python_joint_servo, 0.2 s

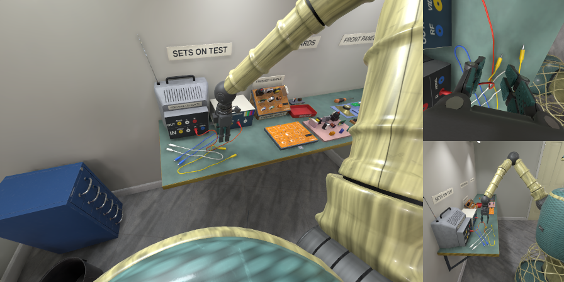R joints 147 26 13 120 -53 -39 140, 640 -269 99, 5 -3 -100, -99 14 -5, 44. Torso joints 543. Camera 127 -28 614, 67 -24 -70, -34 -94 0
arm.servo_j([2.562, 0.455, 0.225, 2.103, -0.934, -0.673, 2.441])
arm.gripper.move(0.044)
torso.move(0.543)

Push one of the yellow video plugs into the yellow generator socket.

arm.servo_j([2.508, 0.409, 0.220, 2.089, -0.861, -0.631, 2.558])
